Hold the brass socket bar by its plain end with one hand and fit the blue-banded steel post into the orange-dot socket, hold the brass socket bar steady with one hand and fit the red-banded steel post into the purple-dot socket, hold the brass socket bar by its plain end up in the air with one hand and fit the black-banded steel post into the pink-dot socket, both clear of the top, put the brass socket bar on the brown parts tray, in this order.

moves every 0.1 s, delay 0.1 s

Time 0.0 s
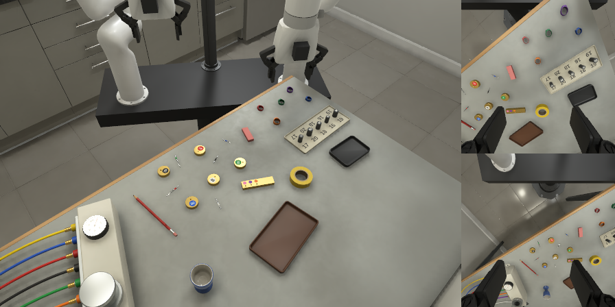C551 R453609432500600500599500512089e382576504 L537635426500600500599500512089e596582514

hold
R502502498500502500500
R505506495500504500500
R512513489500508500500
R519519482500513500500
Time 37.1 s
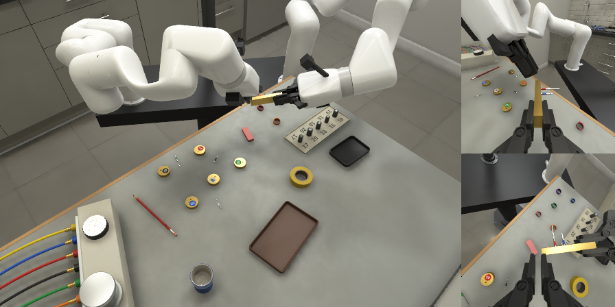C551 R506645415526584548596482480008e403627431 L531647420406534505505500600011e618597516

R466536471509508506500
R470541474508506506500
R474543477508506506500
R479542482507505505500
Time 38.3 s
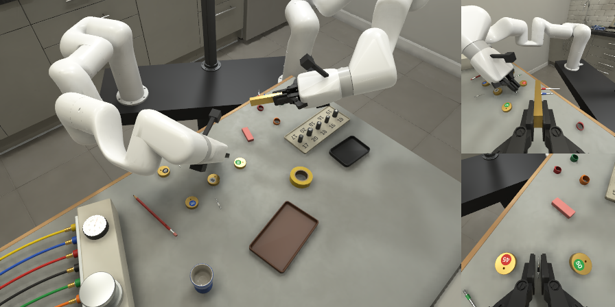C551 R487678399524576560593500463008e392643428 L531647420406534505506500600011e618597516

hold
hold
R500502500500501500500
R500504500500503500500
R500507500500504500500
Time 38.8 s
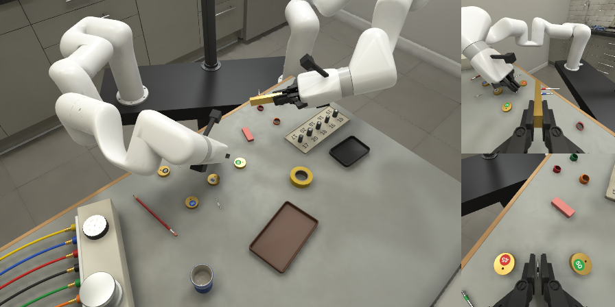C551 R487679399525577559593499462008e392643428 L531647420406534505506500600011e618597516

R500508500500504500500
R501508501
R499507500
R499504500
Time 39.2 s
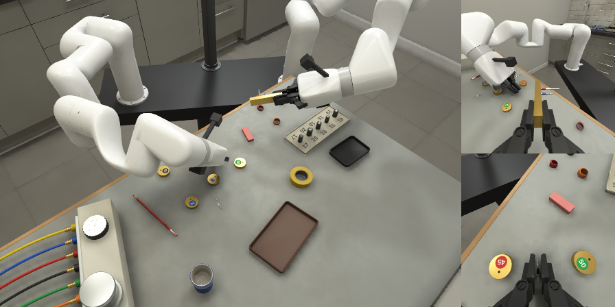C551 R487682399527577558591500458008e389645428 L531647420406534505506500600011e618597516

R500503500
hold
R500503500500500501492
hold
R500503500500500500500
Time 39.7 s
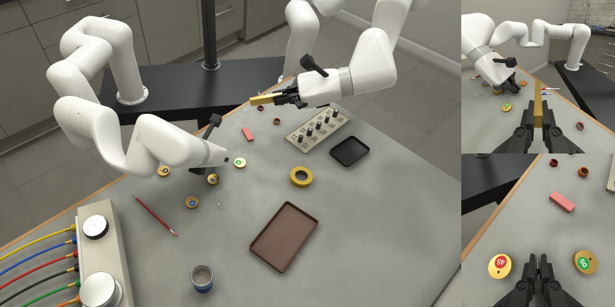C551 R487682399527576558591500458007e389646428 L531647420406534505506500600011e618597516

hold
hold
hold
R501504501491500505500e496496501
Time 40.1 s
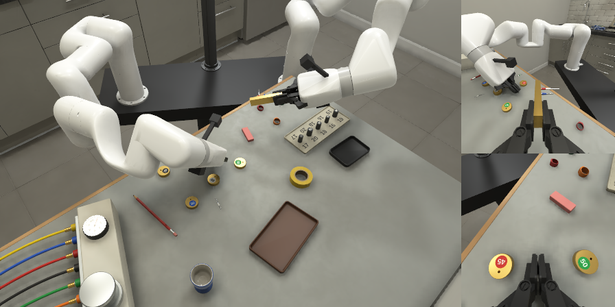C551 R487683399527576558591500458002e389646428 L531647420406534505506500600011e618597516

R502505503481500509500
R502505504477500511500
R501505503480500509500
R501501502488500506500
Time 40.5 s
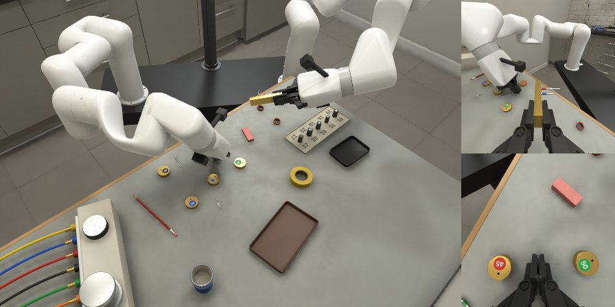C551 R488683400518591539591500458002e386641429 L531647420406534505506500600011e618597516

R500496501
R502486503499499500500
R505475506500498498500
R511466514500495497500
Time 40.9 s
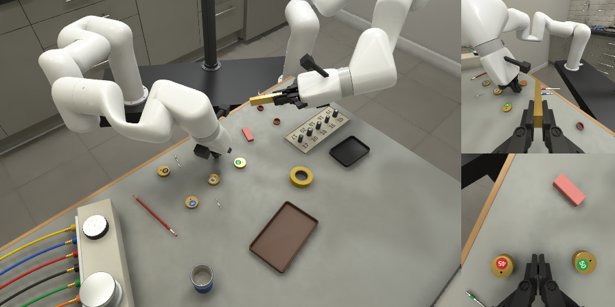C551 R489678401515594532591499459002e386635430 L531647420406534505506500600011e618597516

R515463521501492495500
R522458530502489493500e513493499
R525457535502487492500e516495499
R529458539503486491500
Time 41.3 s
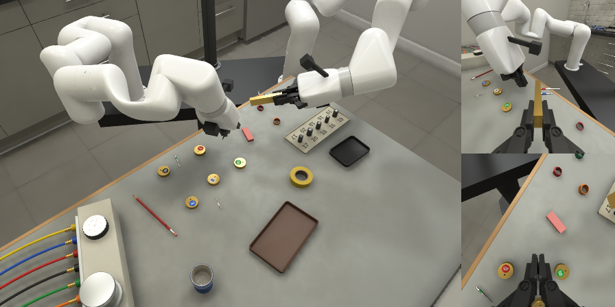C551 R495664410518592535595493470002e389632430 L531647420406534505506500600011e618597516

R529457539502486490500
R528460536502487490500
R525465533502488490500
R520478523502491492500
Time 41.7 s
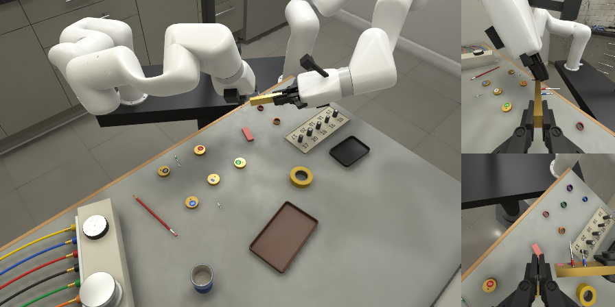C551 R506648425523588541597480488002e397629430 L531647420406534505506500600011e618597516

R516489515501493494500
R511500506
R506506500
R502507497
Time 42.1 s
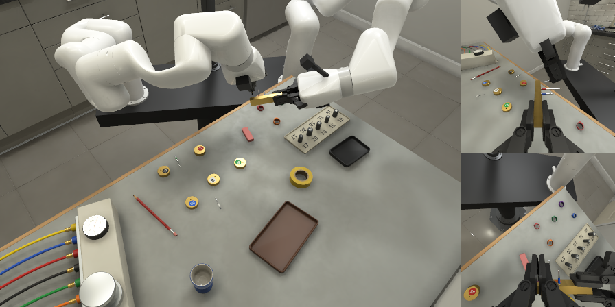C551 R512644431525586544596474496002e402629430 L531647420406534505506500600011e618597516

hold
R500501500
hold
hold
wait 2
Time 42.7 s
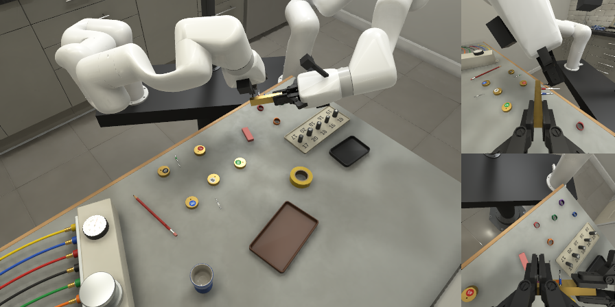C551 R513646430525586544596474495002e402629430 L531647420406534505506500600011e618597516

R501500500499501500500
R502499499498502500500
R502499499498502500500
R501499498
R500500498
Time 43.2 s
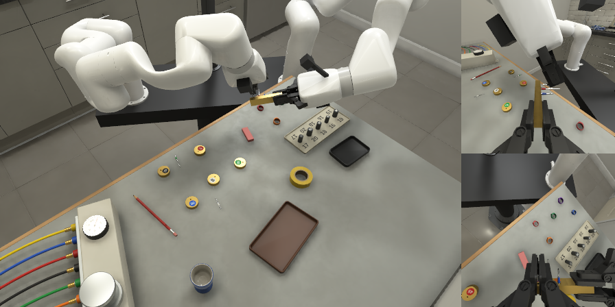C551 R513646430526587542596474494002e402629430 L531647420406534505506500600011e618597516

R500500497
R500500497
R500500496
R500500496500499500500
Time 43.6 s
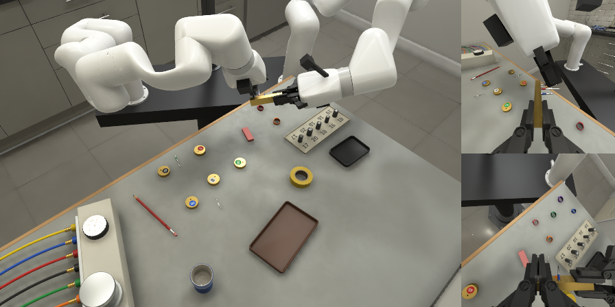C551 R513646428526587542596474494002e402629430 L531647420406534505505500600011e618597516

R499500495501499500500
R499499496501499500500
R499499496
R500500496
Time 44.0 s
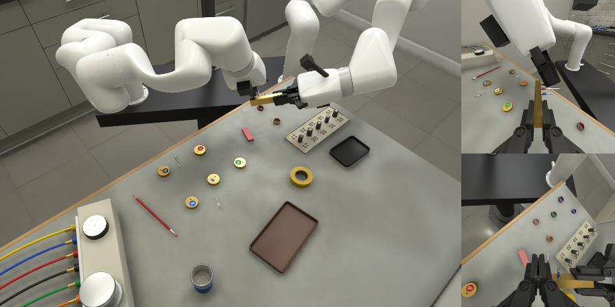C551 R513646427526586543596474495002e402629430 L531647420406534504505500600011e618597516

R500500497498502500500
R500501497497502500500e498501500
R499500498496501500500e499501500
R499500497498499500500
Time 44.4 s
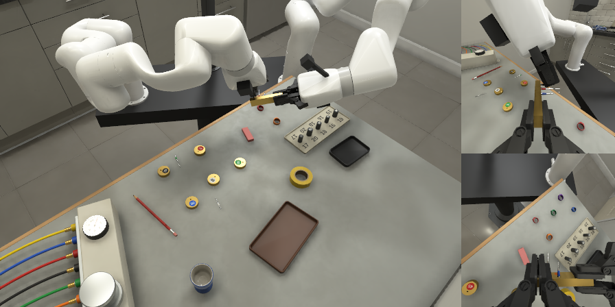C551 R513646427526587541596474494002e402628430 L531647420406534504505500600011e618597516

R499500498500498500500
R499500497502499500500
R500499497503501500500
R500499497
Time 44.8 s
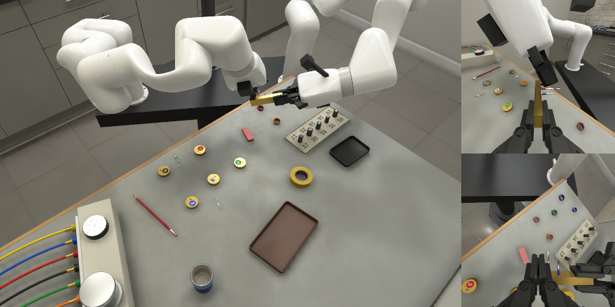C551 R513646426526587543596474495002e403629430 L531647420406534504505500600011e618597516

R500500497499501500500
R500500497498501500500
R499500497498501500500
R499500497
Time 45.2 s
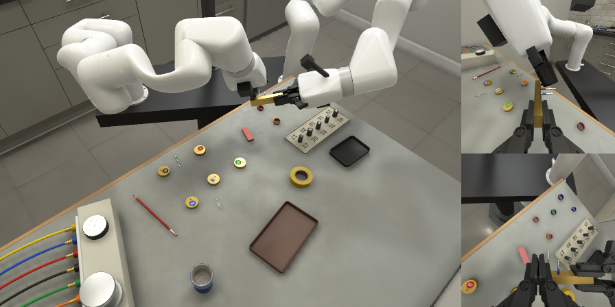C551 R513646426526587542596474495002e403629430 L531647420406534504504500600011e618597516

R499500497499500500500
R499500496500500500500
hold
hold
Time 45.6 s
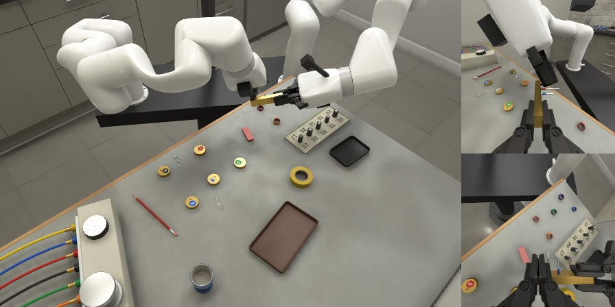C551 R513646426526587542596474495002e403629430 L531647420406534504504500600011e618597516

hold
R500500499
R500500501500502500500
R500500503
hold
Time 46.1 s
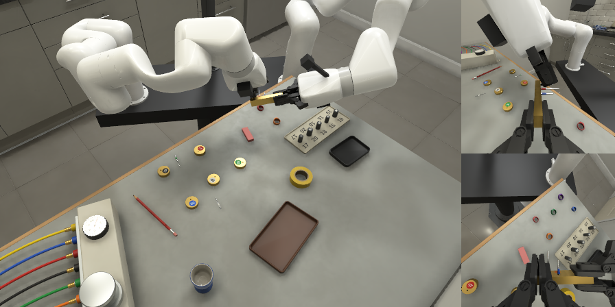C551 R513646426526587542596474494002e403629430 L531647420406534504505500600011e618597516

R500500502
hold
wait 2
R500500500
R500500499500500500510
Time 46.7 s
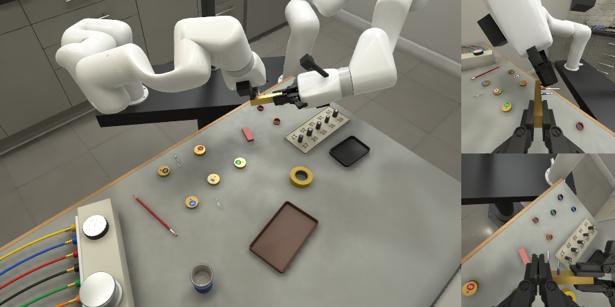C551 R513646427527587542596474494002e402629430 L531647420406534505506500600011e618597516

R500500499500500500505
R500500500
hold
hold
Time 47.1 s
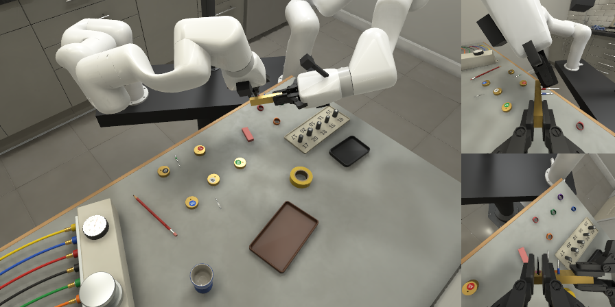C551 R513646426527587542596474494011e402629430 L531647420406534505506500600011e618597516

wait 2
R499496498
R498491497
R497482496500501500500
R497475496500502500500
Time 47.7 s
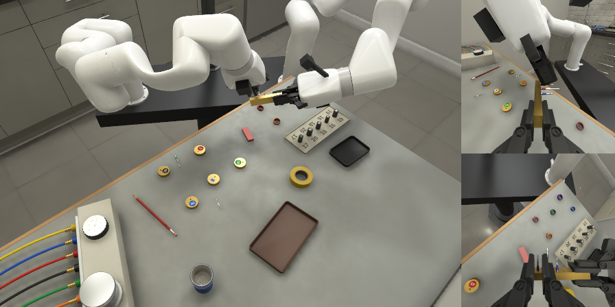C551 R512643426527587542596474494011e402628430 L531647420406534505506500600011e618597516

R498472496499507499500 L500499500503499500500
R499476498498513497504 L500499500508498500500
R500485500497522495500e470501500 L500499500515496500500
R501494501497529493505 L500500500522494500500
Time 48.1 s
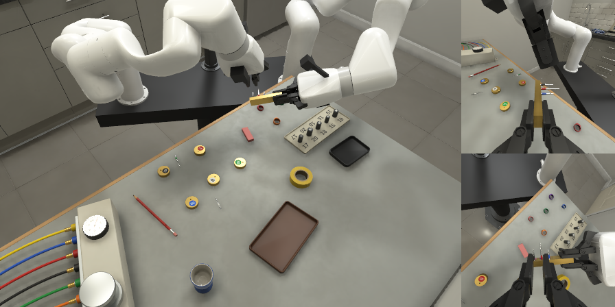C551 R512634424534587536594471482015e401624432 L531647420406534506504493600011e617597515

R501501502499532490500 L500499500527492500500
R500502502500533487505 L500499500531492500500
R500503502502533485500e453517506 L500499500534491499500
R500502503504532483504e457518508 L500499501534492499500
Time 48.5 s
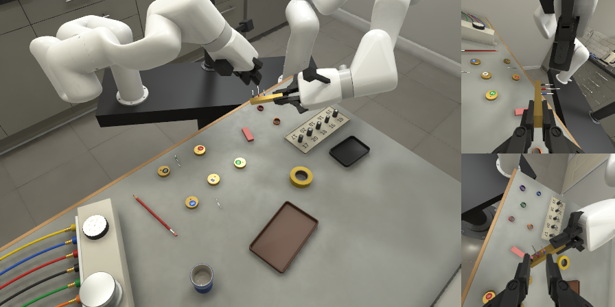C551 R512633425556582514573460445024e384626432 L531647420406532508493456589011e613593514

R500503503507531481500e461518510 L500499500534492499500
R500502502508530479504e464515511 L500499500533492499500
R500503503510527477500e469516511 L500500501530493498500
R500503503511525475505e474517510 L500499501526494498500
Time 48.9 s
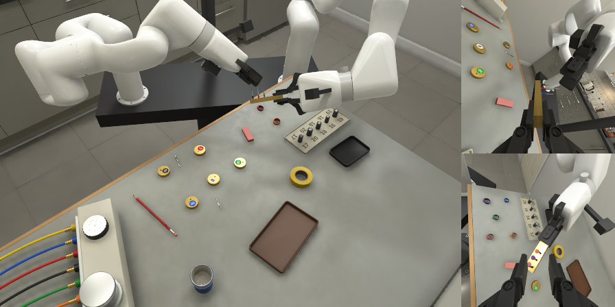C551 R512634425576564493532453418032e369632436 L531646421405529512483421558011e607589511

R500504502512522476500e480521507 L500499500519496499500
R501507503511518477500e488527503 L500500500513497499500
R502513498509513482500
R504519495506508487500
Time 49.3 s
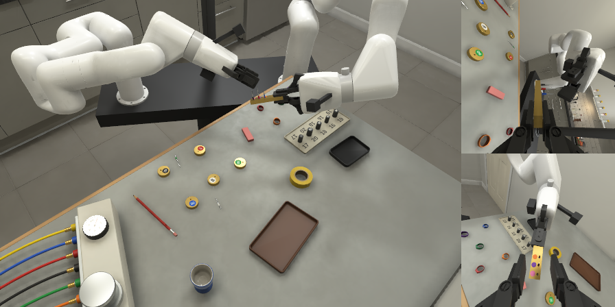C551 R513637426589539476491464407037e361643439 L531646421405529514478409536011e604587509

R506522492 L500499500500500501500
R506524493
R505519493
R503515494
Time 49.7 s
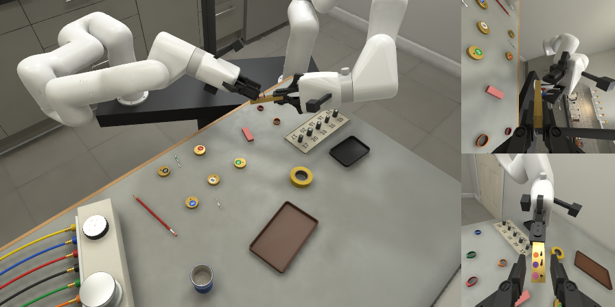C551 R515646423590534474486467407037e362650438 L531646421405528514478409536011e604587509

R502508497 L500500500
R501505498
hold
R500501500500500500463
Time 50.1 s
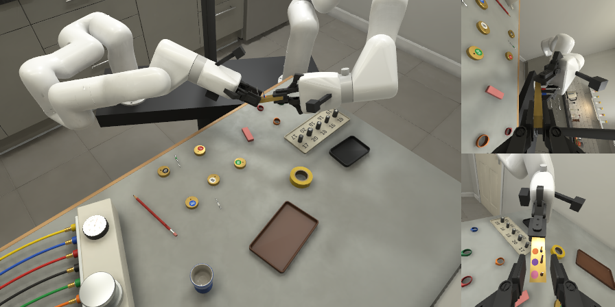C551 R515648422590534474486467407037e362651438 L531646421405528514478409536011e604587509

hold
hold
hold
hold
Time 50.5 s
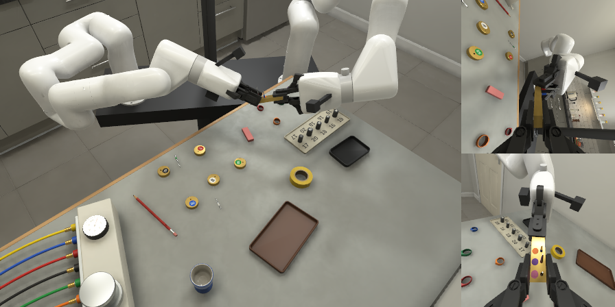C551 R515648422590534474486467407022e362651438 L531646421405528514478409536011e604587509

hold
L500500500500500500526
hold
hold
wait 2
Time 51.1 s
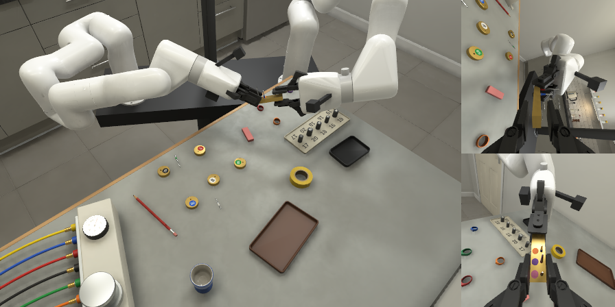C551 R515648422590534474486467407022e362651438 L531646420405528514478409536035e604587509

hold
L503499500
L507498500
L513496499502499499500
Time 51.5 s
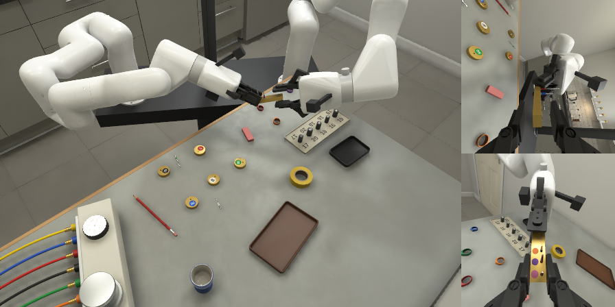C551 R515648422590534474486467407022e362651438 L531646421405528514478409536037e604587509

L518494499504498496500
R500500500 L519492499509494490500
L515490500515490482500
L507490502521484477500
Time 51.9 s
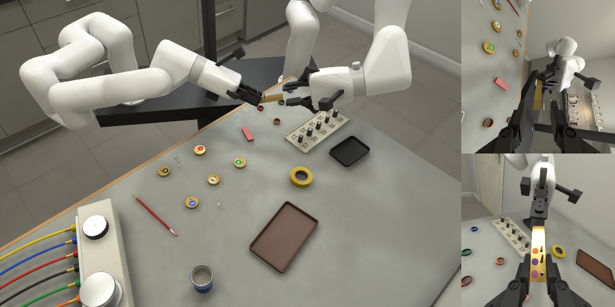C551 R515648422590534474486467407022e362651438 L538643420407536511468409526037e601585512

L503492502524478473500e462483530
R500499500 L501494503525473472500e482494534
L500491502523470473500e492499533
L497491502519467474500e492500531
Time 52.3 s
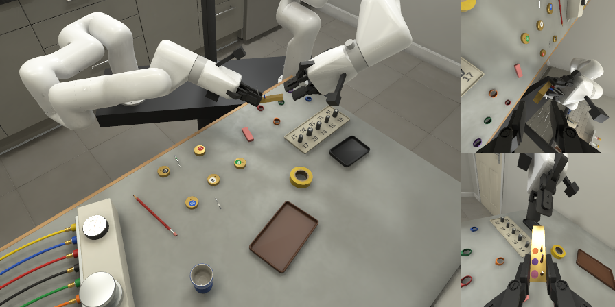C551 R515648422590534474486467407022e362651438 L540640421424565500436425483037e587578524

L493494502516465475500e489500528
L488496503513462477500
L483498503510459478500
L481500504506458480500
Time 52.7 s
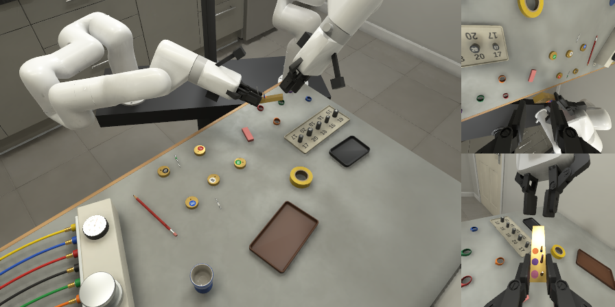C551 R515648422590534474486467407022e362651437 L537638422453587486437456436037e583578535

L479501503502457482500
L483503502499461485500
L486505501496468488500
L493510499496478492500
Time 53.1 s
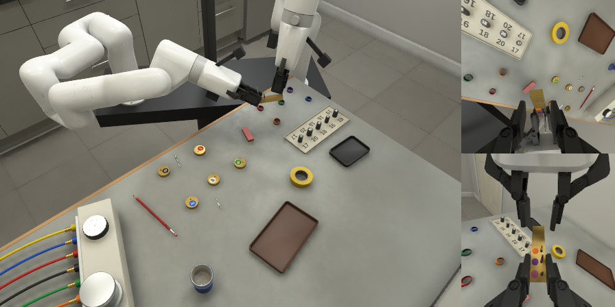C551 R515648422590534474486467407022e362651437 L530639423490595470478468408037e572577542

L497512497498489496500
L501511496
L501508497
hold
